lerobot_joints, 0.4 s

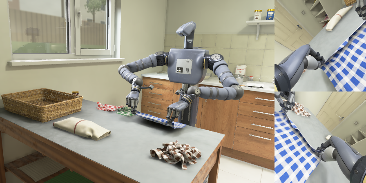R joints 65 44 -83 100 28 -46 58, 623 -136 68, 24 8 -97, 92 30 25, 0, tips 16 42 124, 25 52 126, 7 53 127, -10 43 56, -22 42 51. L joints 51 35 -58 87 42 -45 23, 664 126 67, 23 -12 -97, -87 42 -26, 0, tips 13 -44 124, 24 -47 125, 6 -51 126, -10 -43 56, -22 -42 51. Torso joints 681. Base. Camera 1706 513 463, -85 -49 -21, -51 86 4
{"right_j1.pos": 64.9, "right_j2.pos": 44.1, "right_j3.pos": -83.2, "right_j4.pos": 99.9, "right_j5.pos": 28.4, "right_j6.pos": -46.1, "right_j7.pos": 58.0, "right_grip.pos": 0, "right_thumb_x.pos": 16.4, "right_thumb_y.pos": 42.2, "right_thumb_z.pos": 124.3, "right_index_x.pos": 24.9, "right_index_y.pos": 51.8, "right_index_z.pos": 126.2, "right_middle_x.pos": 7.1, "right_middle_y.pos": 52.7, "right_middle_z.pos": 127.2, "right_ring_x.pos": -9.7, "right_ring_y.pos": 43.1, "right_ring_z.pos": 55.8, "right_little_x.pos": -21.9, "right_little_y.pos": 41.8, "right_little_z.pos": 50.9, "left_j1.pos": 51.4, "left_j2.pos": 35.3, "left_j3.pos": -58.5, "left_j4.pos": 87.4, "left_j5.pos": 41.6, "left_j6.pos": -45.1, "left_j7.pos": 23.0, "left_grip.pos": 0, "left_thumb_x.pos": 12.7, "left_thumb_y.pos": -43.8, "left_thumb_z.pos": 123.9, "left_index_x.pos": 24.1, "left_index_y.pos": -47.2, "left_index_z.pos": 124.7, "left_middle_x.pos": 5.7, "left_middle_y.pos": -51.3, "left_middle_z.pos": 126.0, "left_ring_x.pos": -10.1, "left_ring_y.pos": -42.8, "left_ring_z.pos": 55.9, "left_little_x.pos": -21.9, "left_little_y.pos": -41.5, "left_little_z.pos": 51.2, "t1.pos": 681.1, "forward.pos": 0.0, "left.pos": 0.0, "turn_left.pos": 0.0}

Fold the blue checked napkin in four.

{"right_j1.pos": 68.4, "right_j2.pos": 40.1, "right_j3.pos": -84.9, "right_j4.pos": 89.7, "right_j5.pos": 34.1, "right_j6.pos": -41.4, "right_j7.pos": 53.0, "right_grip.pos": 0, "right_thumb_x.pos": 20.3, "right_thumb_y.pos": 79.9, "right_thumb_z.pos": 102.7, "right_index_x.pos": 16.8, "right_index_y.pos": 28.6, "right_index_z.pos": 114.8, "right_middle_x.pos": 4.6, "right_middle_y.pos": 32.2, "right_middle_z.pos": 112.9, "right_ring_x.pos": -9.8, "right_ring_y.pos": 43.4, "right_ring_z.pos": 55.6, "right_little_x.pos": -21.3, "right_little_y.pos": 41.0, "right_little_z.pos": 51.2, "left_j1.pos": 55.9, "left_j2.pos": 30.1, "left_j3.pos": -59.3, "left_j4.pos": 75.4, "left_j5.pos": 46.9, "left_j6.pos": -42.2, "left_j7.pos": 15.7, "left_grip.pos": 0, "left_thumb_x.pos": 20.6, "left_thumb_y.pos": -80.3, "left_thumb_z.pos": 102.5, "left_index_x.pos": 16.8, "left_index_y.pos": -29.1, "left_index_z.pos": 115.0, "left_middle_x.pos": 4.4, "left_middle_y.pos": -31.6, "left_middle_z.pos": 113.7, "left_ring_x.pos": -10.6, "left_ring_y.pos": -42.3, "left_ring_z.pos": 56.3, "left_little_x.pos": -21.5, "left_little_y.pos": -41.5, "left_little_z.pos": 51.2, "t1.pos": 681.4, "forward.pos": 0.0, "left.pos": 0.0, "turn_left.pos": 0.0}
